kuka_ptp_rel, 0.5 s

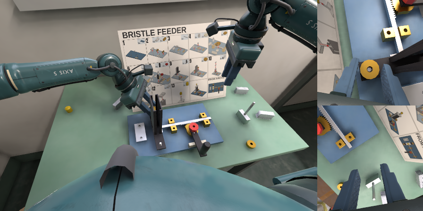R joints 81 65 -64 114 -86 108 -21, 400 -300 981, 0 0 -100, 94 -34 0, 32. L joints 86 21 -99 90 -66 56 -53, 423 -58 861, -21 -53 -82, -93 38 -1, 35. Torso joints 334. Base. Head -12 50. Camera 105 -16 1257, 63 -13 -77, -21 -98 0

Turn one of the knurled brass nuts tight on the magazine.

R: PTP_REL {A1 0.02, A2 -0.04, A3 -0.01, A4 0.06, A5 -0.01, A6 0.02, A7 0.10}
L: PTP_REL {A1 4.95, A2 2.56, A3 -6.54, A4 9.79, A5 -12.82, A6 -12.72, A7 30.04}
L: GRIP(0.0)
